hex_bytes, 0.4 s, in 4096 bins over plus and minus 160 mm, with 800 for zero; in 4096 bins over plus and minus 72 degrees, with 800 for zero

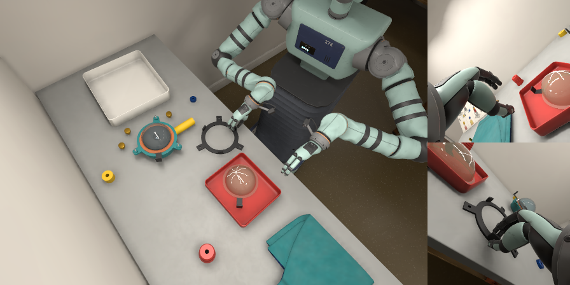R 101 956 601, -17 98 -10, -84 -20 -51, 17, tips 13 25 105, 18 54 105, 3 54 105. L 256 811 348, -40 83 -37, 61 55 57, 50, tips 13 -8 104, 18 -70 106, 3 -71 105. Base. Camera 979, 1 88 48, 100 -1 0

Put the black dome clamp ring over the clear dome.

80580080D800800800E5680084C8008017C58018007CB8008008008008008008005FD800800800800800800800800800800800800
